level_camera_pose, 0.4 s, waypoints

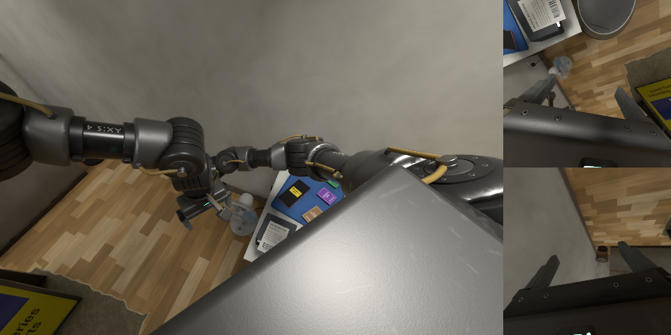R -211 735 503, -38 80 47, -45 29 -85, 110. L -118 559 243, 0 100 0, -84 0 -55, 110. Base. Head -33 54. Camera 828, 0 81 59, 100 0 0
R447684376462580547455529415110 L470640311500600500416500445110 B500500500 E500500

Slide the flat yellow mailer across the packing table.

R448684376463580548454529416110 L471640311500600500416500445110 B500500452
